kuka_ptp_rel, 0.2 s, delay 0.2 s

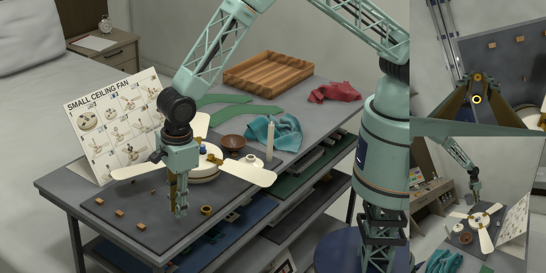R joints -31 50 91 0 38 -1, 769 444 880, 1 1 -100, 53 -85 0, 23. Torso joints 148. Base. Camera 627 1719 1885, 4 -86 -51, -100 -5 0

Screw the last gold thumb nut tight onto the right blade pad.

PTP_REL {A1 2.17, A2 -2.30, A3 2.93, A4 0.39, A5 -0.76, A6 -18.09}
GRIP(9.8)
